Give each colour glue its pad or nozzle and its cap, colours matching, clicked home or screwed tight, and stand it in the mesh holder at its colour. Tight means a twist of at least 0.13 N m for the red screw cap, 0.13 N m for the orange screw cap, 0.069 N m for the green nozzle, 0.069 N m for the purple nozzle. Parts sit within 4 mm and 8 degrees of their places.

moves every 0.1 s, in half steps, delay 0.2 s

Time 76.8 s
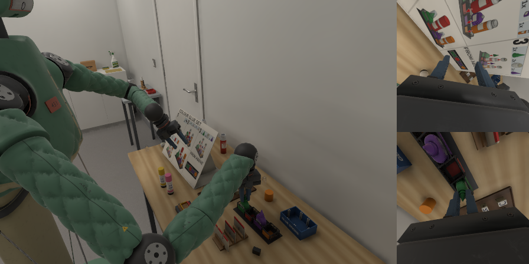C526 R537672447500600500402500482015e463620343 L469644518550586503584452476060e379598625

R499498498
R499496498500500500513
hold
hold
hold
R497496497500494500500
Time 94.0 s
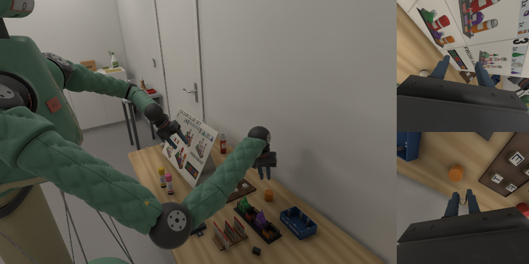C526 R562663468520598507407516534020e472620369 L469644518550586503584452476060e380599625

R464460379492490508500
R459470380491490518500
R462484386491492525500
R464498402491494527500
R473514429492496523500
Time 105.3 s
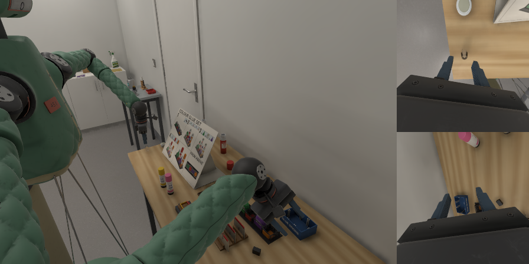C526 R559636380559581497425553460059e440590290 L405671584500600500521500402044e316548643

L498550493
L499550496
L499542498
L498530499
L496518499
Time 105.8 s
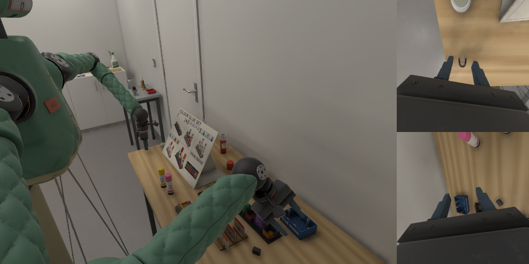C526 R559636380559581497425553460059e440590290 L405681583500600500521500402044e321553643

L499506498
hold
hold
L500498500500500500473
hold
hold
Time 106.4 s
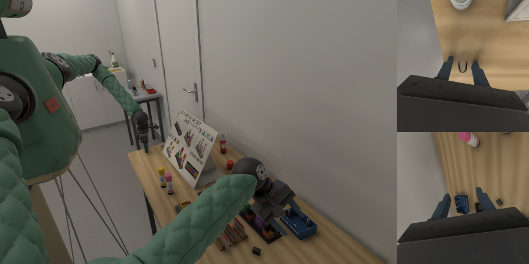C526 R559636380559581497425553460059e440590290 L405685583500600500521500402044e323556643

hold
hold
hold
L498484499
L499470498
L499454498
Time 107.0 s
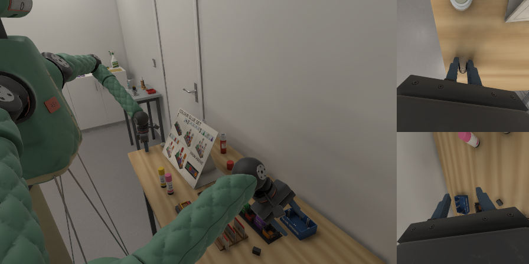C526 R559636380559581497425553460059e440590290 L405685583500600500521500402020e322556643

L502446494501502498500
L517442484502510494500
L537442468505522489500
L561444450511534482500
L578440438514542477500
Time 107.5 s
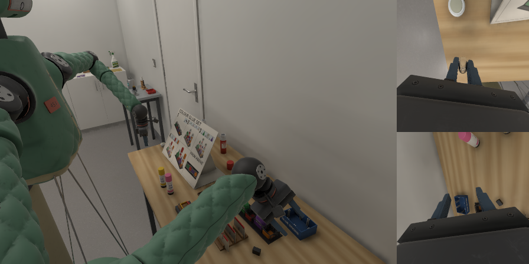C526 R559636380559581497425553460059e440590290 L408673581503600501516500401020e319551643

L586440432517546475500e566542501
L587442428519548476500
L591444421520550478500
L590450416519550482500
L588454416518550486500
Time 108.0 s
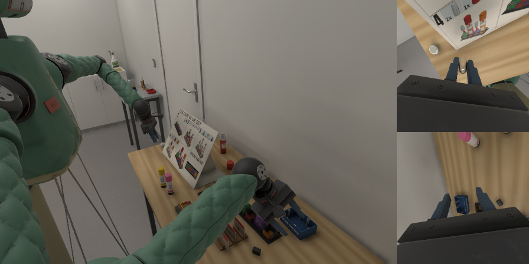C526 R559637380559581497425553460059e440590290 L428659565524597509478515403020e331558644

L587456413518552488500e615554481
L586458409519552491500e626548476
L587462407519550492500e632544469
L583466406516548494500e628538463
L583468404516550496500e629530458
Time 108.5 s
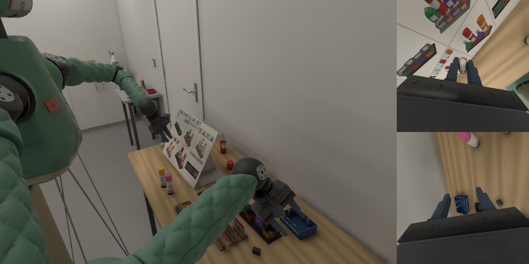C526 R559637380559581497425553460059e440590290 L452648543539592511441533426020e358572640

L581470406516550496500e626520453
L581472406516550496500e625512448
L579472403515550498500
L579474403513550497500
L580476401515550498500
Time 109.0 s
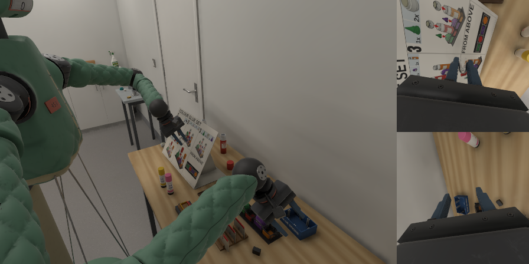C526 R559637380559581497425553460059e440590290 L474641518545589505418544464020e390579629

L582478402515550500500e616486429
L581480404516550500500e613480424
L578484407516550502500e605476422
L579490405517550505500e605472416
L581492406519550507500e603470407
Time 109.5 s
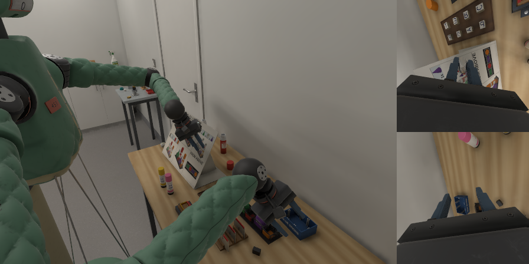C526 R559637380559581497425553460059e439590290 L495636492546589497412546510020e419577612

L580498409518550511500
L577506413519550515500
L573516418517550521500
L573522420518548525500
L569530427517546529500
